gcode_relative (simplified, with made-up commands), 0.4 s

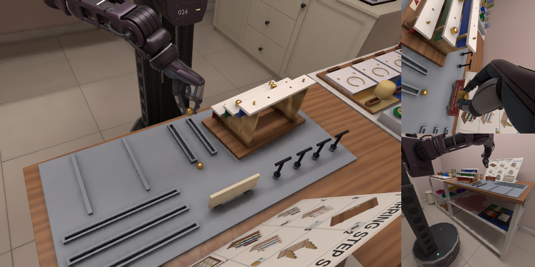R 582 -257 991, 39 -17 -90, 39 92 0, 5, tips 13 27 104, 13 52 106, 5 37 54, -8 35 48, -18 35 44. Base. Camera 985 -501 1399, -57 40 -72, 51 86 8

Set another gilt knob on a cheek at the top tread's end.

G91 G1 X14.1 Y82.0 Z16.6 A-0.4 B0.3 C15.2 S0.0
